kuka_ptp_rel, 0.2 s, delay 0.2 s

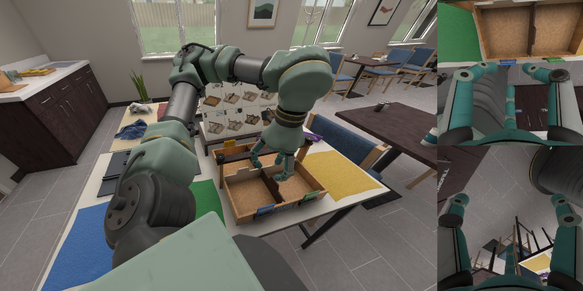R joints -3 126 4 120 -83 87 92, 335 -407 241, 0 0 -100, 0 100 0, 142, tips 0 -82 147, 71 41 147, -71 41 147. L joints 122 53 -97 131 -101 112 51, 343 229 235, 0 1 -100, 98 19 0, 50, tips 0 33 146, 29 -16 147, -29 -16 146. Torso joints 353. Base. Head 58 40. Camera 69 71 548, 40 65 -64, 85 -53 0

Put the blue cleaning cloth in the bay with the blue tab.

L: PTP_REL {A1 -0.06, A2 0.03, A3 0.01, A4 0.05, A5 -0.03, A6 -0.03, A7 0.04}
L: GRIP(50.0)
